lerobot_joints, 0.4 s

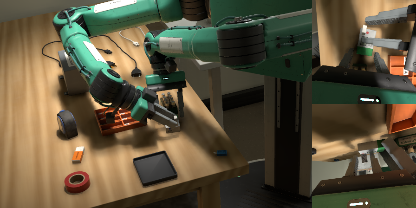R joints 74 61 -87 118 128 -71 -81, 395 -165 38, -47 61 -64, -79 -61 0, 32. L joints 99 -23 -103 96 87 -94 -23, 349 -199 20, 31 25 -92, 62 -78 0, 55. Torso joints 508. Camera 1385 536 816, -69 -52 -51, -55 83 -11
{"right_j1.pos": 74.4, "right_j2.pos": 60.8, "right_j3.pos": -86.6, "right_j4.pos": 117.8, "right_j5.pos": 128.3, "right_j6.pos": -71.4, "right_j7.pos": -81.5, "right_grip.pos": 29, "left_j1.pos": 99.3, "left_j2.pos": -23.4, "left_j3.pos": -103.3, "left_j4.pos": 96.1, "left_j5.pos": 87.4, "left_j6.pos": -94.2, "left_j7.pos": -22.7, "left_grip.pos": 50, "t1.pos": 508.3}

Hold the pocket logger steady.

{"right_j1.pos": 75.9, "right_j2.pos": 61.8, "right_j3.pos": -84.9, "right_j4.pos": 116.8, "right_j5.pos": 130.4, "right_j6.pos": -74.4, "right_j7.pos": -81.5, "right_grip.pos": 29, "left_j1.pos": 99.9, "left_j2.pos": -23.3, "left_j3.pos": -102.4, "left_j4.pos": 96.4, "left_j5.pos": 88.0, "left_j6.pos": -94.9, "left_j7.pos": -22.7, "left_grip.pos": 50, "t1.pos": 508.4}
